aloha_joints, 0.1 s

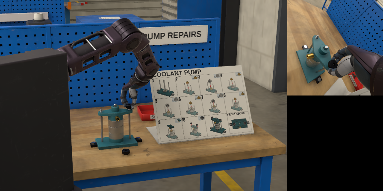R joints 33 117 -91 73 7 43 85, 192 -646 158, 0 0 -100, 100 -2 0, 24, tips 14 21 104, 20 58 105, 5 57 105, -8 34 54, -18 33 49. Torso joints 677. Base. Camera -1015 493 712, 67 -68 -30, -71 -70 0
[0.581, 2.038, -1.595, 1.275, 0.128, 0.749, 1.483, 0.29, 0.014, 0.021, 0.104, 0.020, 0.058, 0.105, 0.005, 0.057, 0.105, -0.008, 0.034, 0.054, -0.018, 0.033, 0.049, 0.677, 0.000, 0.000, 0.000]

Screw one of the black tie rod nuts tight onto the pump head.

[0.483, 2.139, -1.554, 1.553, 0.296, 0.300, 1.732, 0.09, 0.014, 0.042, 0.098, 0.019, 0.047, 0.102, 0.005, 0.048, 0.102, -0.008, 0.034, 0.053, -0.017, 0.033, 0.047, 0.677, 0.000, 0.000, 0.000]
